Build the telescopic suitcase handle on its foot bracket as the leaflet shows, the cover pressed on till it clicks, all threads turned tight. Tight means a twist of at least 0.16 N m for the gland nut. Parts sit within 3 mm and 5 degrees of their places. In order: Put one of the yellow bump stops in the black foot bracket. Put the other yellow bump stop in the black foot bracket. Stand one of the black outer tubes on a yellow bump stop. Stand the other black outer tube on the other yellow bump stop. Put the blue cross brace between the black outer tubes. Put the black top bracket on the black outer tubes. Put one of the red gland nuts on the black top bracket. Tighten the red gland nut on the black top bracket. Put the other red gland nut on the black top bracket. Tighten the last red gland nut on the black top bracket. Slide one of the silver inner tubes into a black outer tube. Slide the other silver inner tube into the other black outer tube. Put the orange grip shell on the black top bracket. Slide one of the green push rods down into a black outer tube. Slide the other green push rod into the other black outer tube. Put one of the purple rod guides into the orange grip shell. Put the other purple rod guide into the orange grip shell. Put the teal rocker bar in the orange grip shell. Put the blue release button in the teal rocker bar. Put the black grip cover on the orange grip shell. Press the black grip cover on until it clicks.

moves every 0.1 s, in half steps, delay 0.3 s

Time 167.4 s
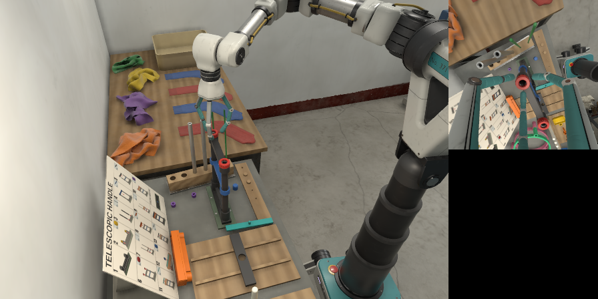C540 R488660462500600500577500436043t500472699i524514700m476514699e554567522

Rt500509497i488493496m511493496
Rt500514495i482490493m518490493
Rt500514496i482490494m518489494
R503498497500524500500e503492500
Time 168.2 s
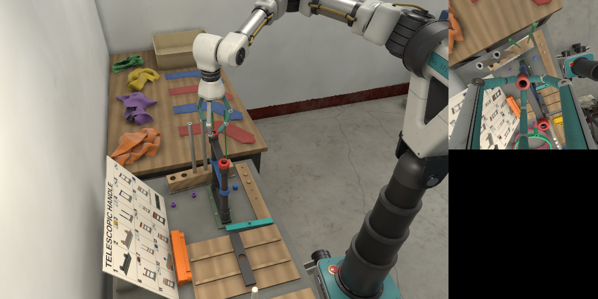C540 R488661462500600500574500433028t500480698i517510698m482512699e554567522

R502498499500630500500e503490500
R503498497500630500500i483491494m516487494
R503498497500632500500
R503498497500632500500e499498498
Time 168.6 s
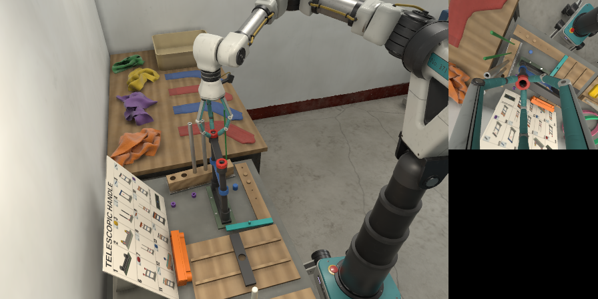C540 R488661462500600500513500401028t500480698i517509699m482511699e555566522

R503498497500632500500
R502498499500630500500e502490499
R500498497500630500500
R500498497500630500500
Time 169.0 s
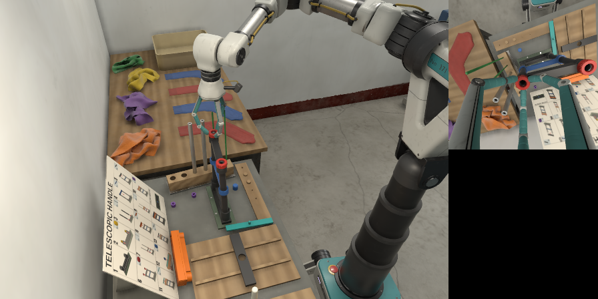C540 R488661462500600500436500423028t500479698i516509698m482511699e554565522

R503498497500632500500e497496497
R504498499500632500500
R504498499500632500500m516486493e500490497
R502498499500632500500
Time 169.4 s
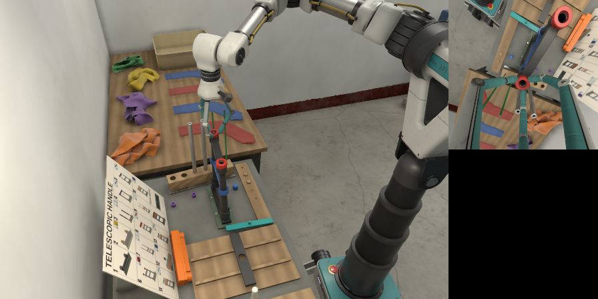C540 R488661462500600500400500494028t500479698i516509698m482511699e554563521

R502498499502630499500
R503498497502630499500e500492497
R503498497500630500500m518490493
R503498497501608502500
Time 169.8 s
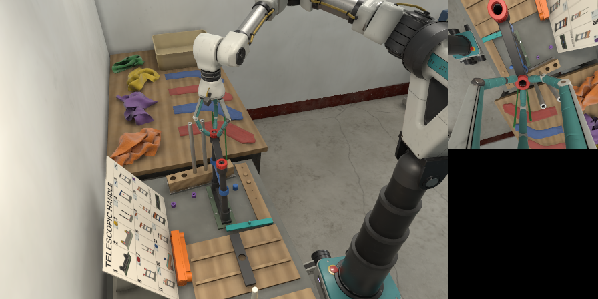C540 R488661462500600499428501569028t500479698i516509698m481510699e554561521

R503498497500564500500
hold
hold
hold
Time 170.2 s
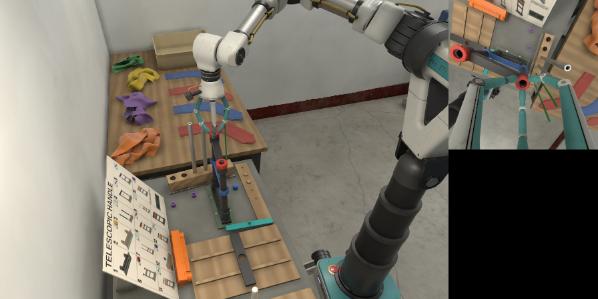C540 R488661462500600500497500600028t500479698i516509698m481509698e554560520

Rt500510497i488494496m514493496
Rt500503499i496498499m505498499
Rt500499500i501500500m499500500
Rt500499500i501500500m499500500
Rt500498500i501501500m498500500
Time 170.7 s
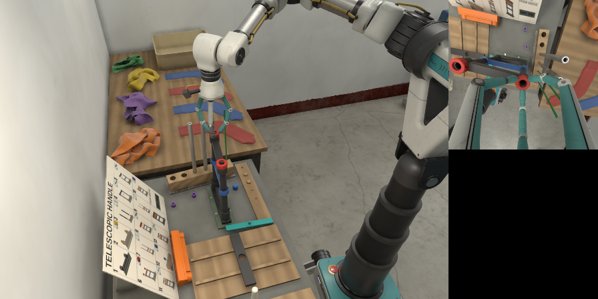C540 R488661462500600499508501600028t500479698i517509699m481509699e554560520

Rt500498500i501501500m498501500
Rt500495500i505503500m496503500
Ri506503500
Rt500497500i504503500m498503500
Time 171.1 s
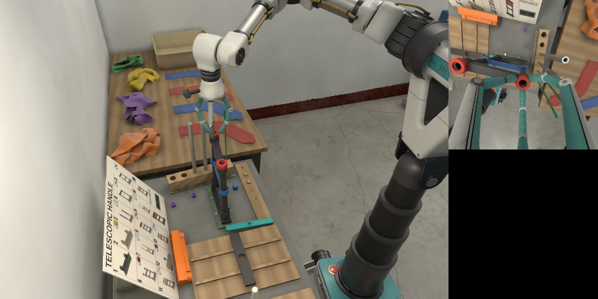C540 R488661462500600499508501600033t500477699i519511699m479510699e554560520

Rt500498501
R502498499501494502500
R502498499501460502500i501500501e500500500
R503498497500420500500
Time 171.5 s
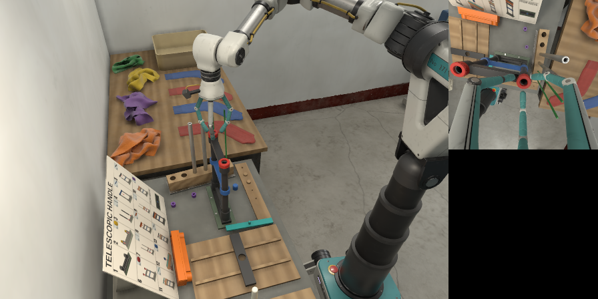C540 R488661462500600499508501600043t500472699i524514699m475514699e554560520

R503496497500392500500
R503496497500382500500e502510506
R502498499500380500500
R503498497500382500500
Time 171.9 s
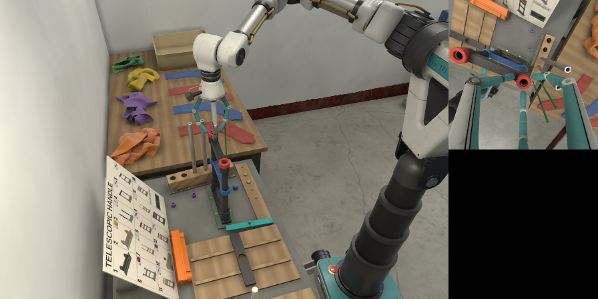C540 R488661462500600500477500597045t500471700i526514700m475514699e554560520

R503498497500382500500e501510504
R502498499500382500500
R502496499500380500500
R503498497500380500500e501510504
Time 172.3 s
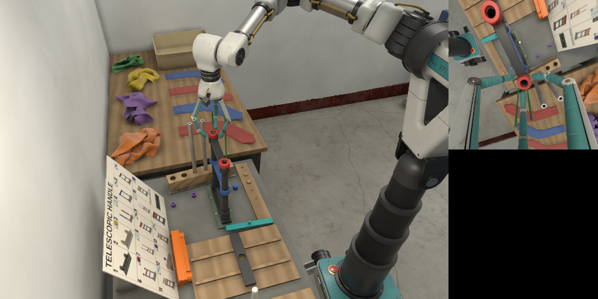C540 R488661462500600500417500556045t500471700i526514700m475514699e554562521

R503498497500380500500
R503498497500382500500
R503496497500382500500e500510503
R502496499500380500500
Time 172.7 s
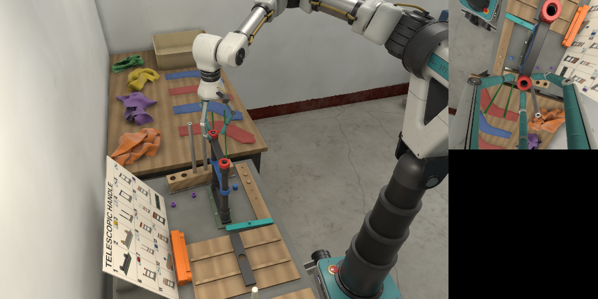C540 R488661462500600500401500485045t500471700i526514700m475514699e554563521

R503498497500380500500e503502503
R503498497500380500500
R503498497498382501500
R503498497500382500500e504506505
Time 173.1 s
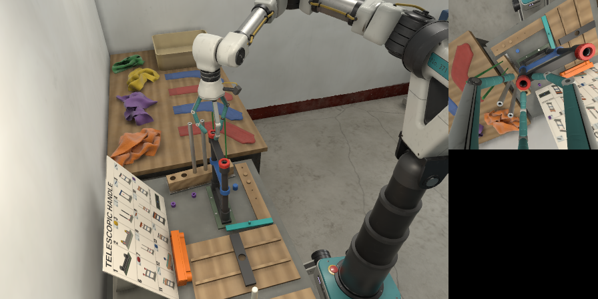C540 R488661462500600500438500422045t500471700i526514700m475514699e554565522

R502498499501382502500
R502496499501380502500
R503496497500380500500e501510504
R503496497500388500500
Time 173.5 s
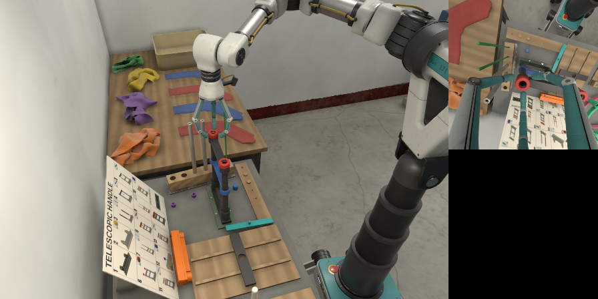C540 R488661462500600500507500400045t500471700i526514700m475514699e555566522

R503498497500422500500
R503498497
hold
Rt500503500i497499500m502499501
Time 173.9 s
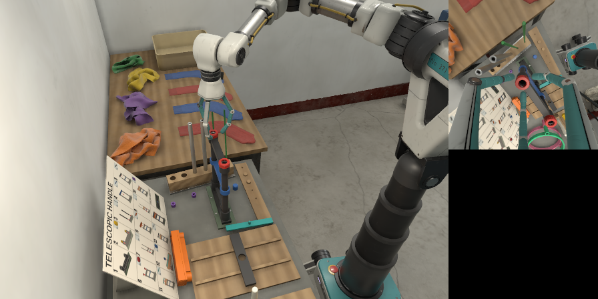C540 R488661462500600500571500430045t500471700i526514700m475514699e555567522

Rt500505500i495497500m503498501
Rt500505500i495497500m504498500
Rt500505500i495497500m505497500
Rt500503499i496498499m505497499
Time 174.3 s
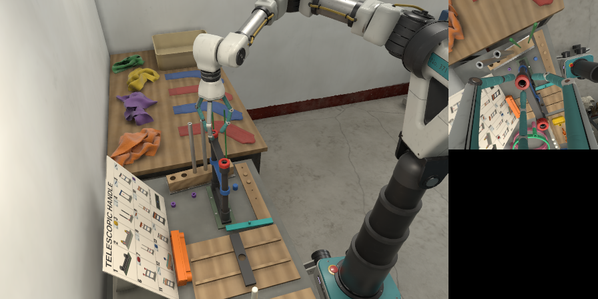C540 R488661462500600500578500437042t500473700i524514700m476514700e555567522

Rt500508498i490494497m511494497
Rt500514496i483491494m517490494
Rt500516495i481490493m519489493
R502498499500506500500i483490494
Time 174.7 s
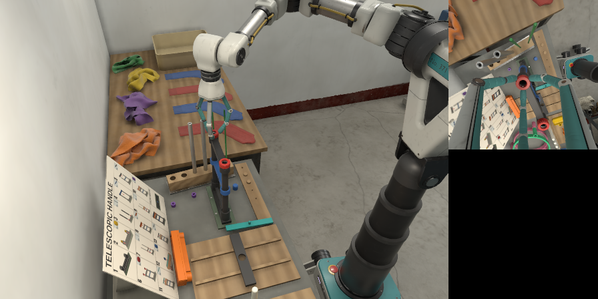C540 R488661462500600500577500437031t500478699i519510700m481511700e555567522

R502498499500544500500t500513496i485491494m517489493e499498498
R503498497500588500500t500512497m516489494
R503498497500618500500m515488494e503490500
R502498496501628502500t500513496i483492494m516487494
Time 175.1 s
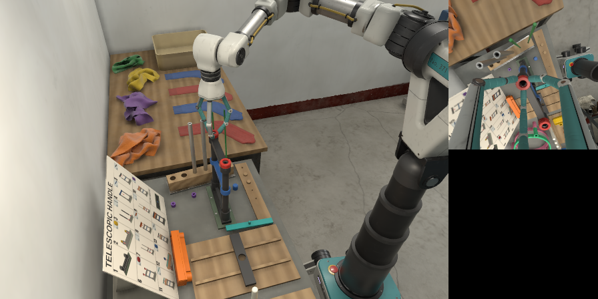C540 R488661462500600500575500434028t500480698i517509699m482512699e555567522

R502498496501630502500
R503498497500630500500e499496498
R502498499500632500500t500513496i483493494m515487494
R502498499500632500500
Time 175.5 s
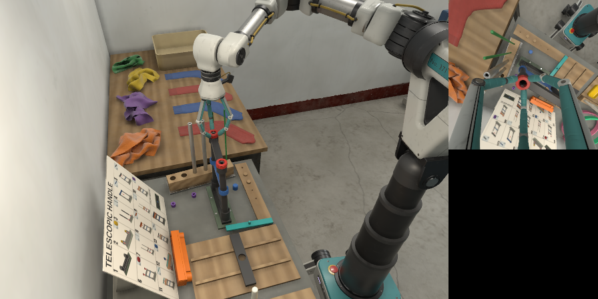C540 R488661462500600500514500401028t500479699i517509699m483511699e555566522

R503498497500632500500e497498497
R503498497500630500500
R503498497500630500500e500490497
R503498497500630500500m516486493
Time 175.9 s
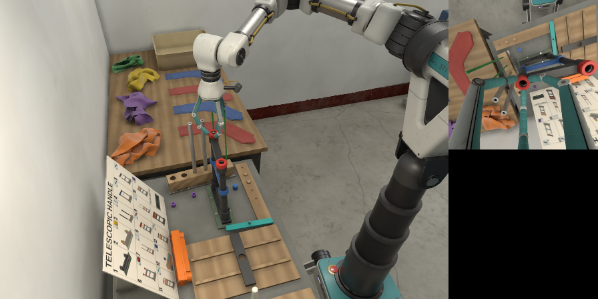C540 R488661462500600500437500422027t500479699i516509699m482511699e554565522

R502498499500632500500
R502498499500632500500e502492499
R502498499500632500500
R503498497500632500500
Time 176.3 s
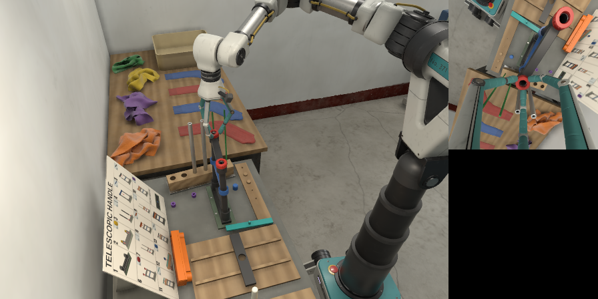C540 R488661462500600500400500492027t500479699i516509699m482511699e554563521

R503498497500630500500e497496497
R502498499500630500500
R502498499500630500500e499490496
R503498497500624500500
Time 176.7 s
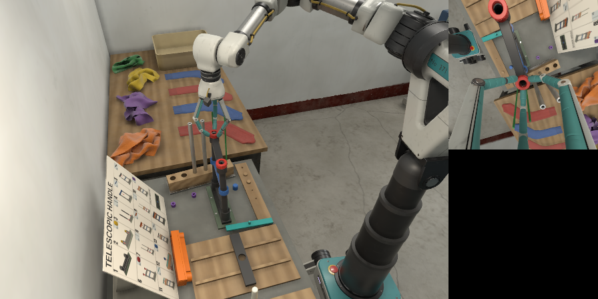C540 R488661462500600500427500568027t500479699i516509699m482510699e554562521

R503498497500586500500
R503498497500544500500
hold
hold
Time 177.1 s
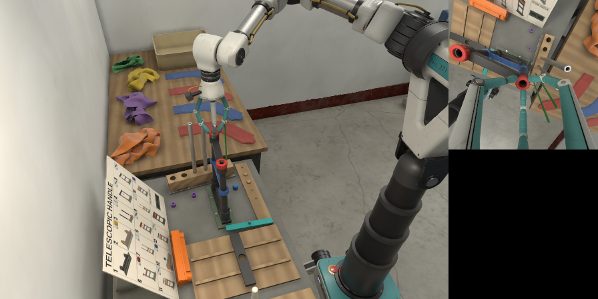C540 R488661462500600500496500600027t500479699i516509699m482510699e554560520

hold
Rt500511497i488494496m513489495
Rt500504499i496498499m504496499
Rt500499500i501500500m499500500
Rt500499500i501501500m499500500
Rt500498500i501501500m499501500
Rt500498500i501501500m498501500
Rt500495500i506504500m495502500
Rm496502500
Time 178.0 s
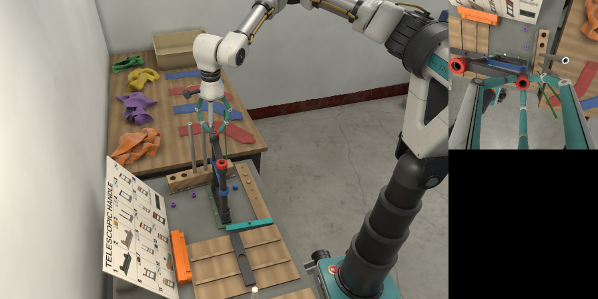C540 R488661462500600500507500600032t500477699i518510699m480512699e554560520

Rt500497500
Rt500498500i502501500m499501500
R503498497500492500500
R503498497500458500500
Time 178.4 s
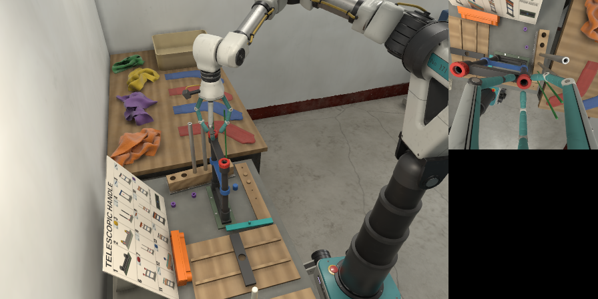C540 R488661462500600499507501600043t500472699i524514699m476514699e554560520

R503498497500420500500e500508503
R502496499500392500500
R502496499500384500500i500500501e498508501
R503498497500382500500
